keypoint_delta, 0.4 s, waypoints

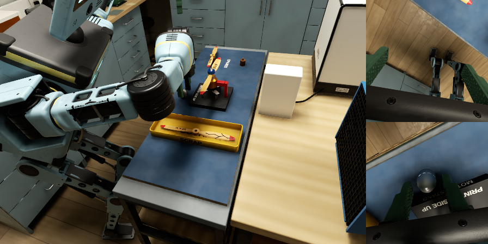R -41 533 773, 1 100 0, 53 0 85, 44. L -41 304 1051, 0 100 0, 2 0 -100, 110. Base. Camera 577, -6 67 74, 100 9 0

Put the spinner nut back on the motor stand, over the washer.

R500517500500500500500500500 L500500500
